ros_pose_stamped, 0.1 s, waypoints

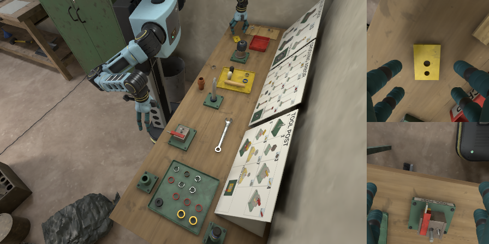R 122 -481 1017, 0 0 -100, 0 100 0, 112, tips 19 -66 131, 19 66 131, -19 66 131, -19 -66 131. L 430 389 932, 0 0 -100, 93 37 0, 58, tips 19 37 131, 19 -37 131, -19 -37 131, -19 37 131. Base. Camera 472 -933 1741, -22 52 -83, 96 26 -9
right_pose: {position: {x: 0.1225, y: -0.4809, z: 1.0175}, orientation: {x: 0.000, y: -1.000, z: 0.000, w: 0.001}}
right_gripper: {position: 0.1117}
right_thumb: {thumb_x: 0.0186, thumb_y: -0.0660, thumb_z: 0.1311}
right_index: {index_x: 0.0186, index_y: 0.0659, index_z: 0.1311}
right_middle: {middle_x: -0.0186, middle_y: 0.0659, middle_z: 0.1311}
right_ring: {ring_x: -0.0186, ring_y: -0.0659, ring_z: 0.1311}
left_pose: {position: {x: 0.4298, y: 0.3892, z: 0.9323}, orientation: {x: -0.562, y: -0.827, z: 0.002, w: 0.001}}
left_gripper: {position: 0.0576}
left_thumb: {thumb_x: 0.0185, thumb_y: 0.0367, thumb_z: 0.1312}
left_index: {index_x: 0.0186, index_y: -0.0371, index_z: 0.1313}
left_middle: {middle_x: -0.0186, middle_y: -0.0371, middle_z: 0.1312}
left_ring: {ring_x: -0.0186, ring_y: 0.0372, ring_z: 0.1315}
base: {forward: 0.0000, left: 0.0000, turn_left: 0.000}

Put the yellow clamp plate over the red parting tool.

right_pose: {position: {x: 0.1226, y: -0.4803, z: 1.0178}, orientation: {x: 0.000, y: -1.000, z: -0.001, w: 0.000}}
right_thumb: {thumb_x: 0.0186, thumb_y: -0.0658, thumb_z: 0.1312}
right_index: {index_x: 0.0186, index_y: 0.0657, index_z: 0.1312}
right_middle: {middle_x: -0.0186, middle_y: 0.0657, middle_z: 0.1312}
right_ring: {ring_x: -0.0186, ring_y: -0.0657, ring_z: 0.1312}
left_pose: {position: {x: 0.4301, y: 0.3883, z: 0.9159}, orientation: {x: -0.570, y: -0.822, z: -0.001, w: -0.001}}
left_gripper: {position: 0.0572}
left_thumb: {thumb_x: 0.0185, thumb_y: 0.0357, thumb_z: 0.1308}
left_index: {index_x: 0.0186, index_y: -0.0374, index_z: 0.1314}
left_middle: {middle_x: -0.0186, middle_y: -0.0371, middle_z: 0.1316}
left_ring: {ring_x: -0.0186, ring_y: 0.0369, ring_z: 0.1318}
base: {forward: 0.0000, left: -0.0001, turn_left: 0.000}
